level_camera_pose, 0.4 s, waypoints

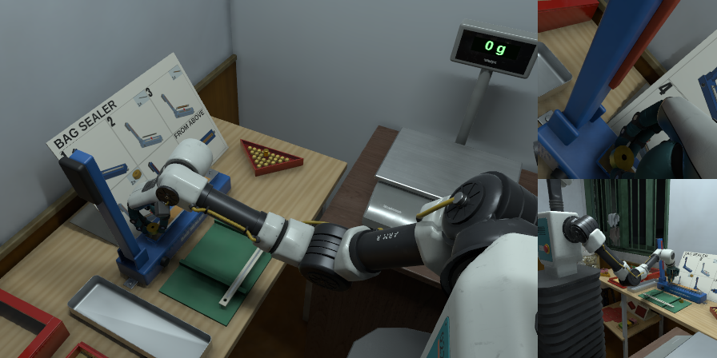R -250 778 659, 1 100 0, -98 1 22, 17, tips 15 29 124, 24 62 126, 6 59 125, -10 42 57, -21 41 51. Base. Camera 1722, 0 69 72, 100 0 0
R437694415501600500402501522017t500500500i500500500m500500500r500500500l500500500 B500500500

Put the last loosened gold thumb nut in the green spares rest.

R437694415501600500401501514003t502520494i498489497m499491496r499501499
